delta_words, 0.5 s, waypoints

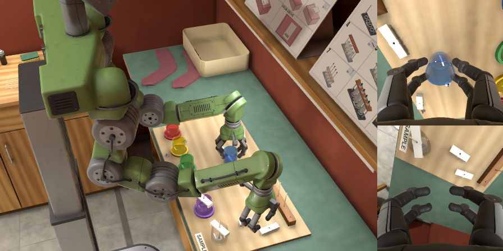R 201 1138 858, 0 100 -1, 72 0 70, 33, tips 18 -25 131, 18 24 130, -18 24 130, -18 -24 130. L 150 1239 1276, 0 100 0, -100 0 -4, 47, tips 19 31 146, 18 -32 146, -18 -32 146, -18 32 146. Base. Camera 1301, -1 65 76, 100 2 0

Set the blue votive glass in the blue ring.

R right 0 close 1i500499500m500500500r500500500 L down 2 tipaway 0 close 24t500483496i500526493m500525493r500475493 B500500500
